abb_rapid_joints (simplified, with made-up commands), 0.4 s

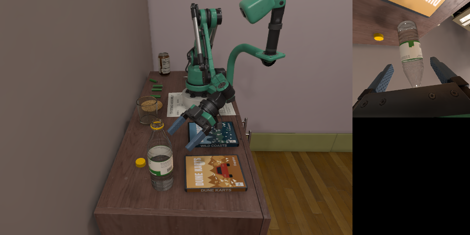R joints -67 35 136 -56 67 75, 292 334 132, 86 5 -52, -6 100 0, 76. Camera 555 783 527, -41 -74 -54, -86 51 -4
MoveAbsJ [-66.8,35.0,136.0,-56.0,67.4,75.5], v10, fine, tool0;
g_MoveTo 76.0;

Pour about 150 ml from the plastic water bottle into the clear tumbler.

MoveAbsJ [-65.1,37.3,136.4,-55.5,66.0,74.4], v30, fine, tool0;
